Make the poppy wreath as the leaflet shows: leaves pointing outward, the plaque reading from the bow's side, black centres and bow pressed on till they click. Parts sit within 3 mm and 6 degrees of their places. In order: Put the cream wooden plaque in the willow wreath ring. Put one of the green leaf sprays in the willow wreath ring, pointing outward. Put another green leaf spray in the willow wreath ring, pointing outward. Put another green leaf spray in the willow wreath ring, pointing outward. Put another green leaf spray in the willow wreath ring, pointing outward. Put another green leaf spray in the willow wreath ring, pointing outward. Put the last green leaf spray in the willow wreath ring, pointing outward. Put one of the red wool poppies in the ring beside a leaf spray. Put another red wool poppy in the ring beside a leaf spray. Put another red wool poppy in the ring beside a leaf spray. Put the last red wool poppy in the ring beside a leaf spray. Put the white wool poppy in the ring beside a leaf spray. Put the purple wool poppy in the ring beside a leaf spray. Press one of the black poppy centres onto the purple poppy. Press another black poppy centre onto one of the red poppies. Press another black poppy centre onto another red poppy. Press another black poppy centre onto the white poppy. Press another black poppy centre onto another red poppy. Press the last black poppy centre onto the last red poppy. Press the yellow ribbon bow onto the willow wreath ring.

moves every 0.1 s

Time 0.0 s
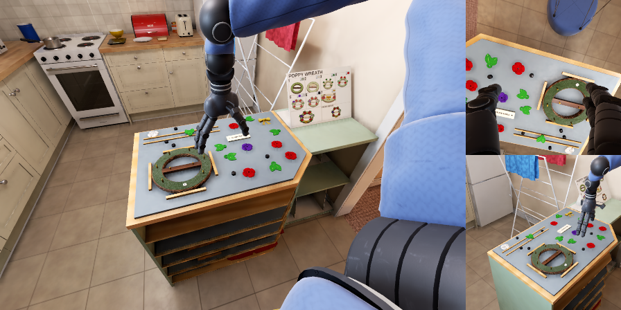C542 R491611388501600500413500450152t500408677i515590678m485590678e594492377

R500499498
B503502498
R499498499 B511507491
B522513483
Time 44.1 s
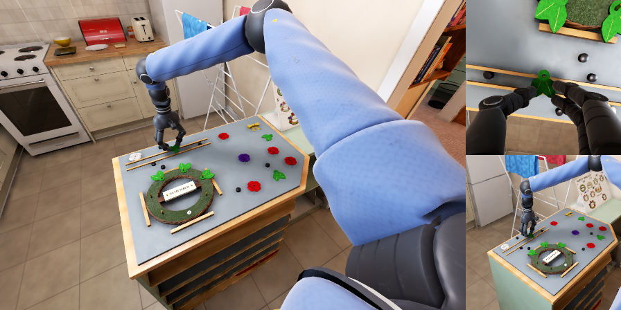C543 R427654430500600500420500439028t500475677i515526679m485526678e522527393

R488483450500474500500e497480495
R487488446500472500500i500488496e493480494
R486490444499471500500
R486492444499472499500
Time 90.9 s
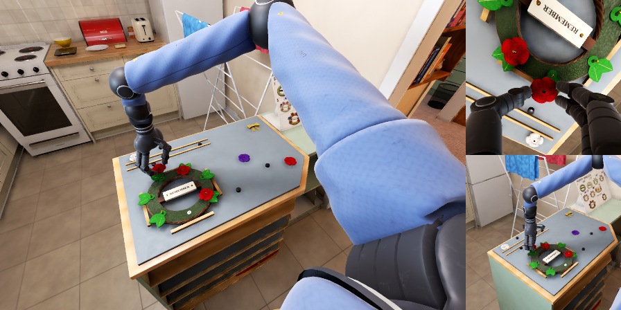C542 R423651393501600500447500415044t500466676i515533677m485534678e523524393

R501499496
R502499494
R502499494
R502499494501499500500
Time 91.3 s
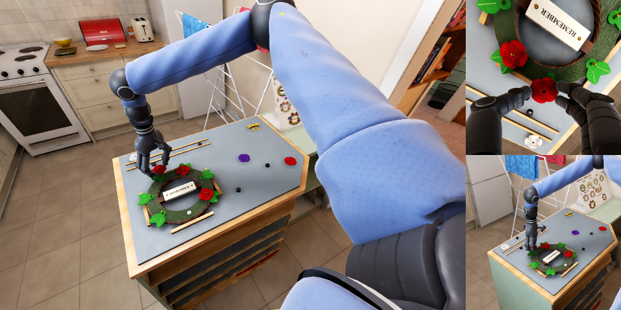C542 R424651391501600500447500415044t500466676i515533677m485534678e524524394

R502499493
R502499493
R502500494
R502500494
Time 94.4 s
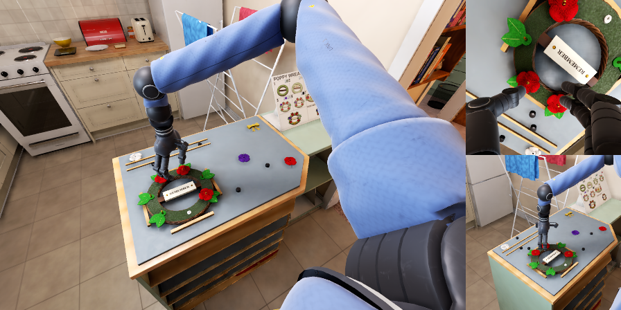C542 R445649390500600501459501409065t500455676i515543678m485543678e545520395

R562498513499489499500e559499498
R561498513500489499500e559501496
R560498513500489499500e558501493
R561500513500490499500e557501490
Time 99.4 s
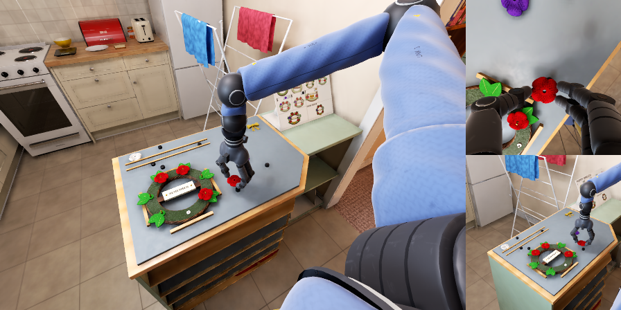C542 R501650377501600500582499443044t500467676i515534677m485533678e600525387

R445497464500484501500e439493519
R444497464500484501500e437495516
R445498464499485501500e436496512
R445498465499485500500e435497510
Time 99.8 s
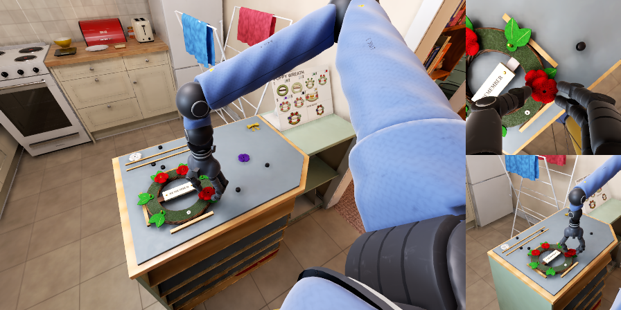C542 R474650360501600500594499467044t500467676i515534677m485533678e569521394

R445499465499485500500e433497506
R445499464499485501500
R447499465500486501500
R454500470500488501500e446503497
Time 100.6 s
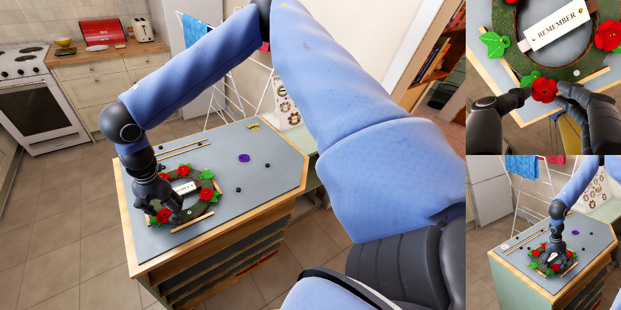C542 R442651339501600500600499496044t500467676i515534677m485533678e523520393

R499499498
hold
hold
R499499499
R498499501
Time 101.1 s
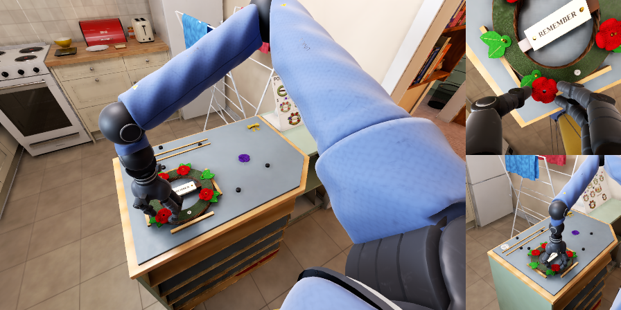C542 R442651338500600500600500495044t500467676i515534677m485533678e523520393

R497499503
R497500503
R496500503
R496499503
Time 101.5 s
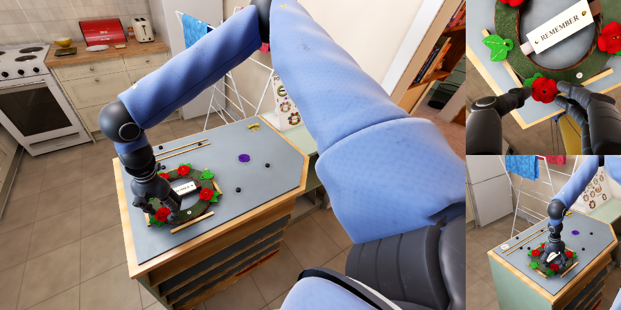C542 R441651340500600500600500495044t500467676i515534677m485533678e523520393

R497499503
R497500503
R497500504
R496500504
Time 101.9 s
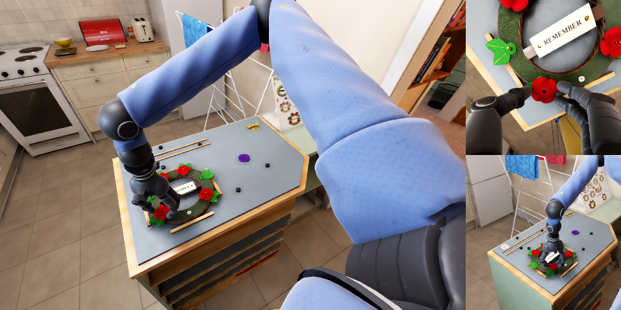C542 R439652342500600500600500495044t500467676i515534677m485533678e523521393

R496500503
R497500502
R497500503
R497501503
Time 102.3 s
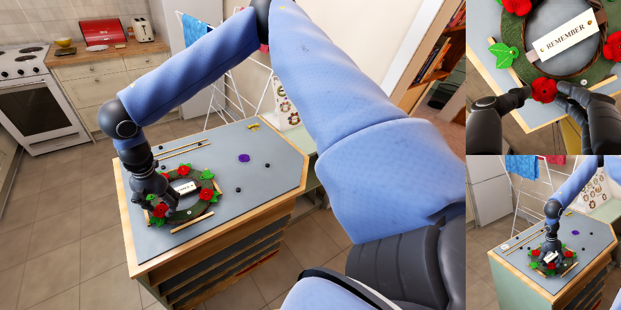C542 R438652344500600500600500495044t500467676i515534677m485533678e523521393

R498503501
R499504499
R500504499
R500504499
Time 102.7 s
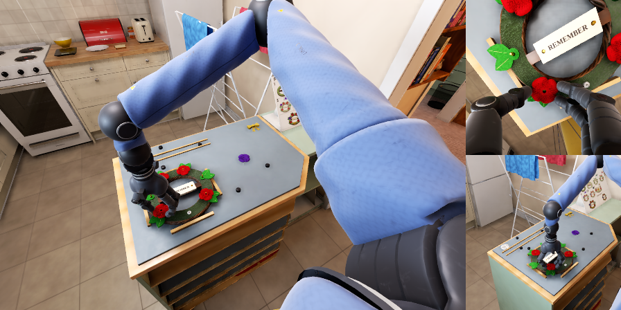C542 R437654345500600500600500495044t500467676i515534677m485533678e522523393

R500504499
R499504499
R499504499
R500504498
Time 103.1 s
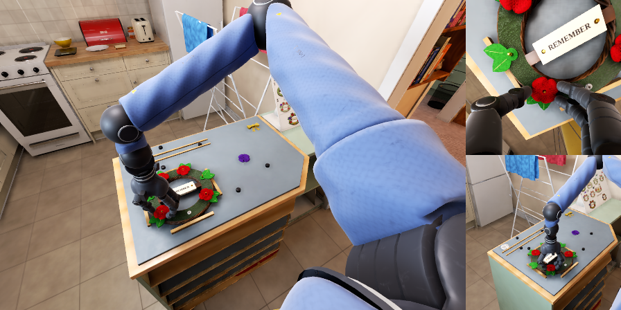C542 R437657345500600500600500495044t500467676i515534677m485533678e522525393

R500503498
hold
hold
Rt500506499i500495499m500495499
R499498499t500501500i500499500m500499500
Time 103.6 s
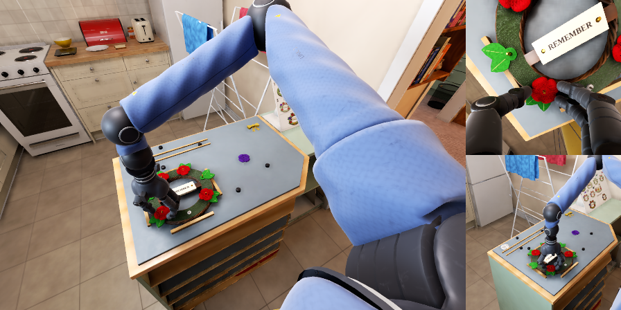C542 R437657345500600500600500495045t500467676i515534677m485533678e522525394

Rt500499500i500501500m500501500
R500497498t500498500i500503500m500503500e501496499
R500492498t500496500i500504500m500504500e503494499
R499487500500501500500t500492500i500507500m500507500e504494499
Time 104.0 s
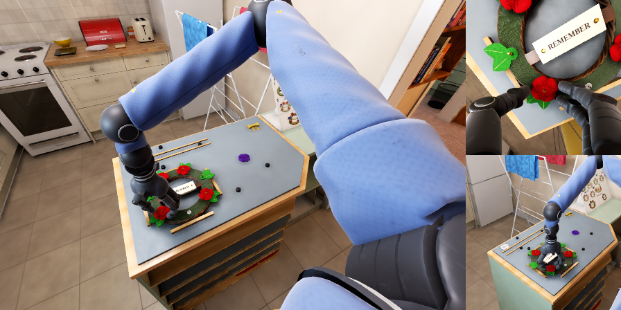C542 R438656345500600500600500495050t500464677i515537678m485536678e522523393

R494484507500508500500t500491500m500507500
R488483515500517500500
R482487525500528500500m500503500
R477493534500537500500
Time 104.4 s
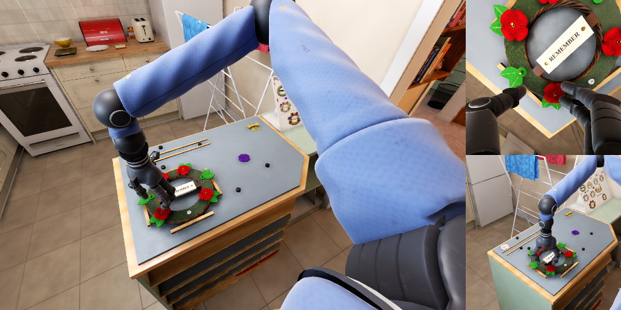C542 R431649354500600500593500463064t500456677i515543678m485543678e523521393

R475497536500540500500e494509501
R475498536501540500500e491508500
R475498536501540500500e490510500
R475499536501540500500e484499496
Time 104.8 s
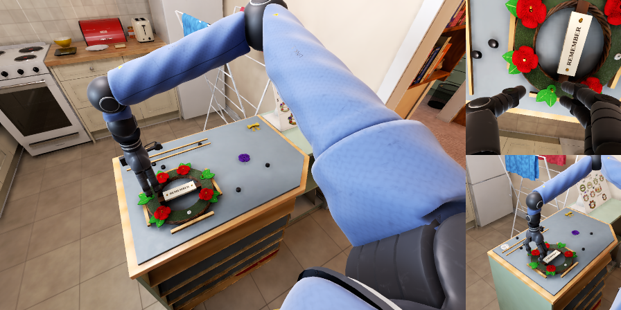C542 R420649370501600499553499415064t500455677i515543678m485543678e519525393

R475500536501540500500e481497495
R474500537501540501500e484508498
R475501537501540501500
R475502537501540500500e481516498
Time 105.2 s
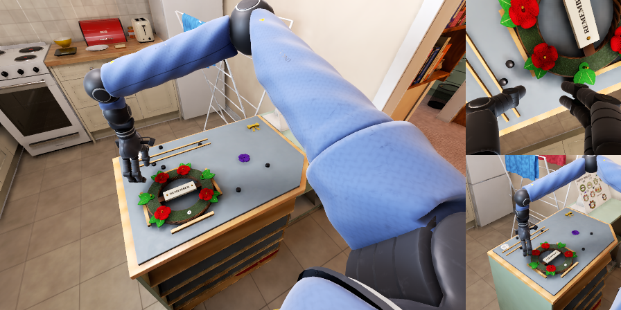C542 R410650385501600499502499400065t500455677i515543678m485543678e512527391

R474502536501540500500e474505493
R474502536501540500500e472506492
R474502536502540500500
R475505537502540500500e471516492
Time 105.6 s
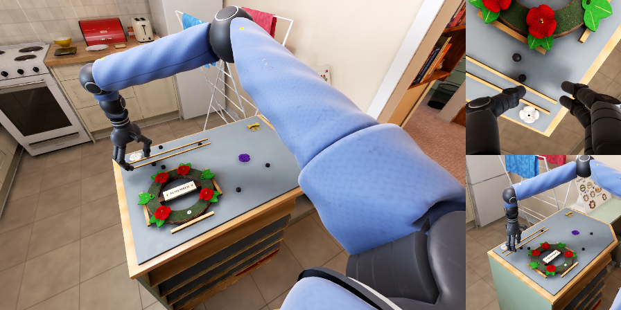C542 R398651401501600499443500418065t500455677i515543678m485543678e500531388

R474507538501540501500e467513489
R473507538501539501500e463520487
R477508533502533500500
R481508526502526500500
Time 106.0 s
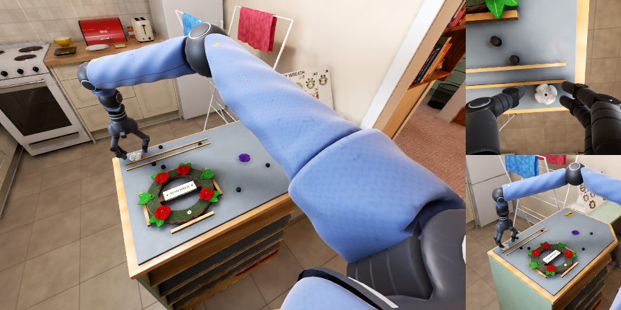C542 R387655418501600499407500463065t500455677i515543678m485543678e486538382

R488507516502517500500
R494506508502508500500
R497503502
R499500500
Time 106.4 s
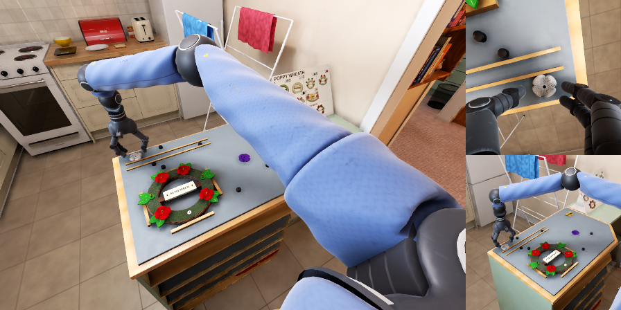C542 R383658423501600500402501479065t500455677i515543678m485543678e480543380

hold
hold
R500505498t500505500i500495500m500495500
R500511498
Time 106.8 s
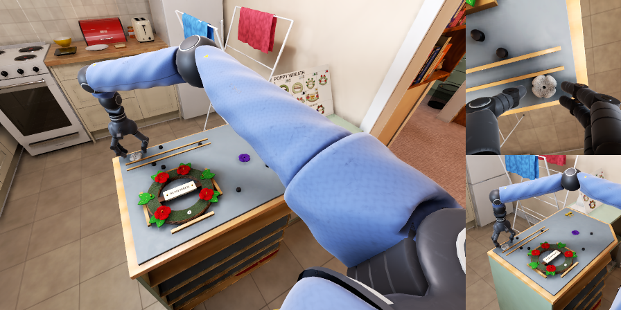C542 R383660423501600500402501478061t500457677i515541678m485541678e480544380

R500512498t500505500m500495500
R500509498t500505500i500496500m500495500
R501506498t500505500i500496500m500495500
Rt500505500i500496500m500495500
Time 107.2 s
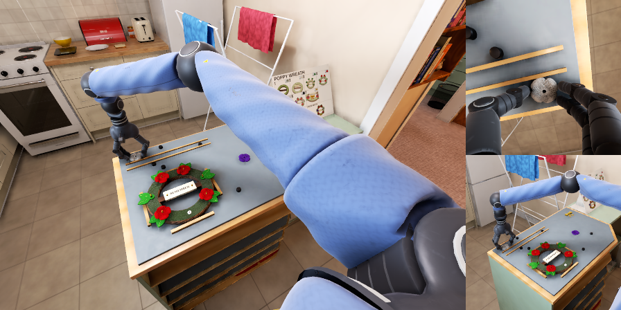C542 R383663423501600500402501478050t500463677i515536678m485536678e480547380

R500499499t500501500i500496500m500495500
Rt500499500i500496500m500495500
R500499499500501500500t500503499i500499500m500498499
Rt500509498i500497499m500496499
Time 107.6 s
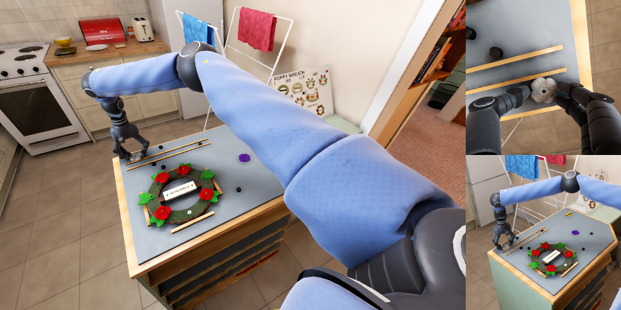C542 R383664423501600500402501479048t500463677i515534678m485534678e480547380

R501499499500500500500t500513497i500495499m500494498
R500499498i500493498m500493498
Ri500492498m500491498
R500498498
R500492498t500511498
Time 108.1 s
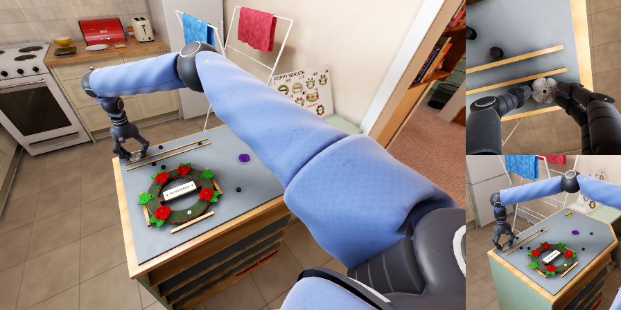C542 R383663423501600500402500479045t500466676i515534677m485533678e480547380

R502485498i500492499
R513480494500502500500e514483506
R528479489500505500500e530474513
R543480484500507500500e547475519
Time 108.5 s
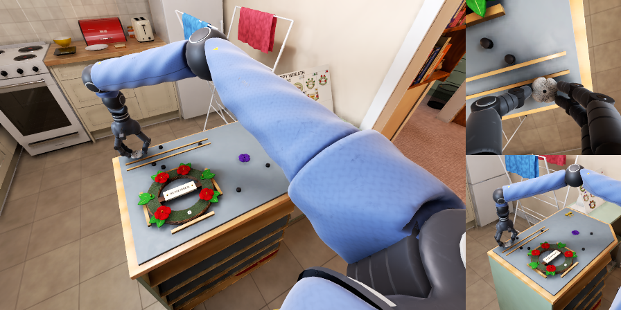C542 R390657421501600501402501482045t500466677i515534678m485533678e489539384

R553485480499509500500e559485522
R559489478499510500500e563492521
R558491478499510500500e559491516
R558494477499509499500e554483510
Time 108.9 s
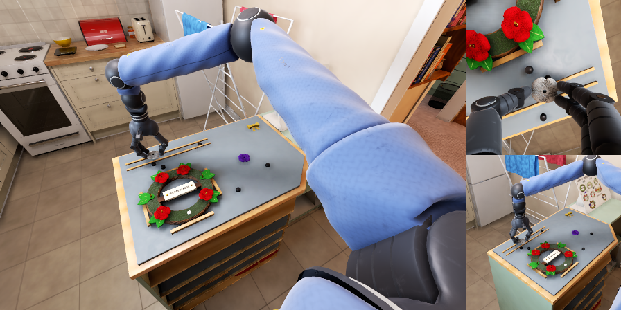C543 R414651413500600501400500496045t500466677i515534678m485533678e516531393

R558495477498509499500e553484507
R558495477498510499500e557495507
R559497479499510499500e556500505
R559499479499509499500e556502503
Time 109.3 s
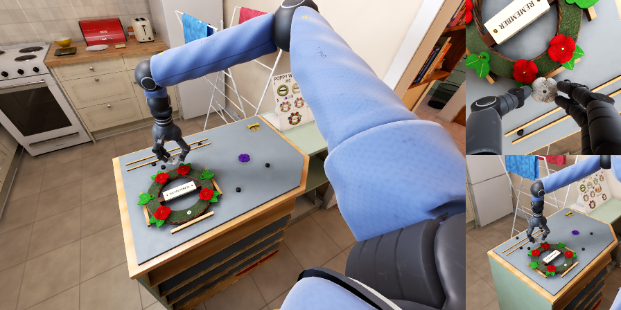C542 R440650404500600501401500511045t500466677i515534678m485533678e542526396

R557499478498509499500e556503501
R549499481498508499500e548503499
R539501484499506499500e538504498
R526502489499504499500
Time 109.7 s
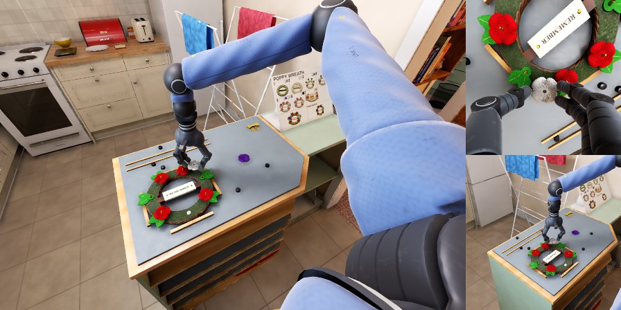C542 R461650396500600500402500522045t500466677i515534678m485533678e563527396

R515501494
R506500497500501499500
hold
hold
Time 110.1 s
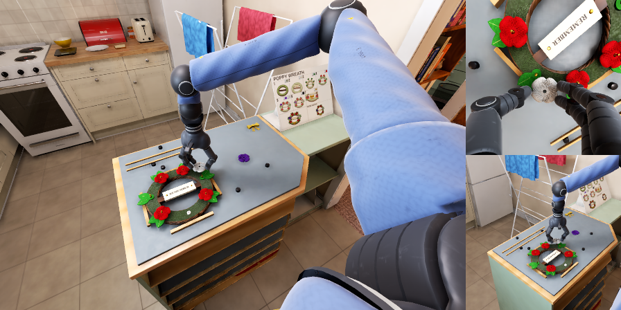C542 R465651395500600500403500524045t500466677i515534678m485533678e566527396

hold
R500499497
R501499495
R502499494
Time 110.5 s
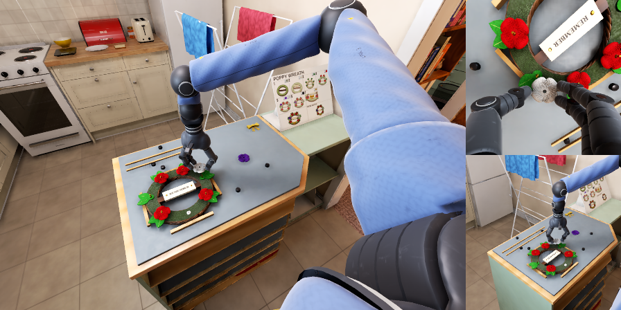C542 R466651394501600500403501524045t500466677i515534678m485533678e566527396

R502499494500499500500
R502499493
R501499493
R501499494
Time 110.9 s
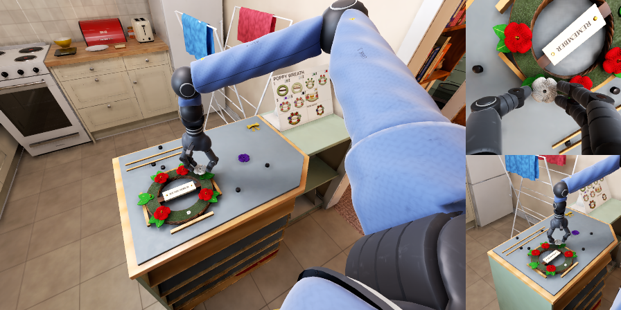C542 R467651392501600500403501524045t500466677i515534678m485533678e567528396

R501499494
R502499493
R502500493500499500500
R502500494
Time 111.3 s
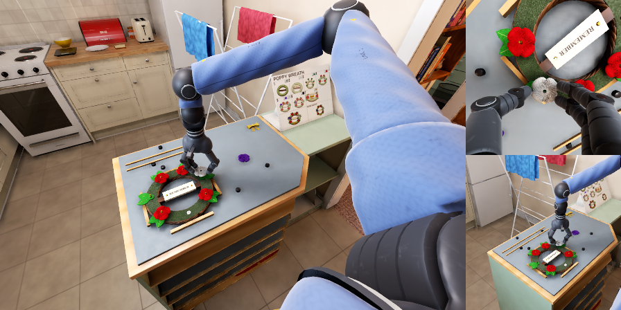C542 R468652390501600500403501523045t500466677i515534678m485533678e568528396

R501499494
R501499494
R501501494
R501502495
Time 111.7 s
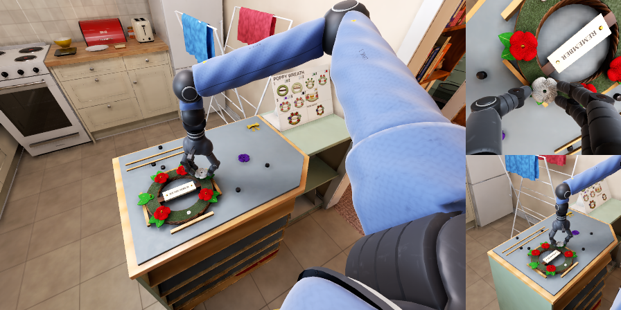C542 R468652388501600500403501523045t500466677i515534678m485533678e569529396

R500503497
R500504499e499501500
R500504499
R500504498
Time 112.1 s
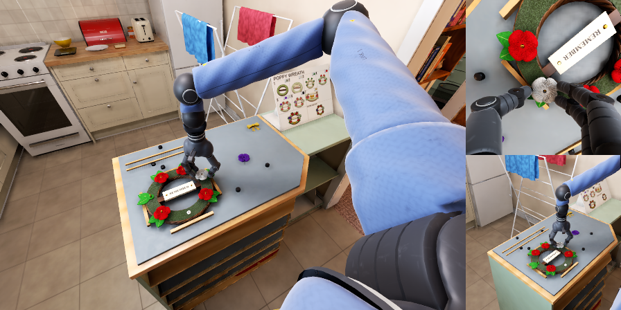C542 R469654387501600500403501523045t500466677i515534678m485533678e568528396

R499504498
R499504499
R500504499
R500503499
